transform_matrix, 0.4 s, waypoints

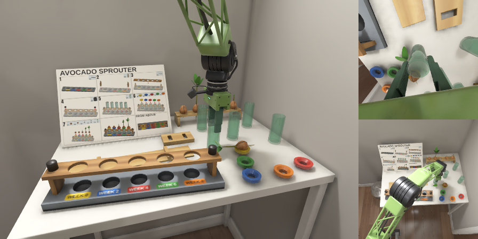R 980 -219 85, 0 0 -100, 89 46 0, 43. Base. Camera 323 -251 402, 89 21 -40, 23 -97 -1
matrix: -0.464 0.886 -0.003 0.980 0.886 0.464 0.002 -0.219 0.003 -0.002 -1.000 0.085; gripper: 0.043
base: 0.000 0.000 0.000

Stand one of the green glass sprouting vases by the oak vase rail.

matrix: -0.464 0.886 -0.003 0.967 0.886 0.464 0.001 -0.205 0.003 -0.002 -1.000 0.121; gripper: 0.031
